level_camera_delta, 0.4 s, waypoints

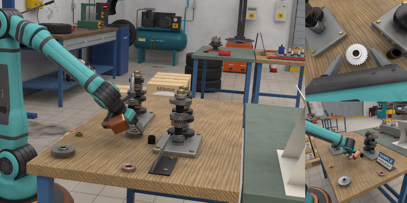R -59 497 1641, 43 71 56, 79 0 -61, 85. Base. Camera 536, 1 23 97, 100 -5 0

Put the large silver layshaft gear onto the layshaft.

R506518508500500500500 B500500500
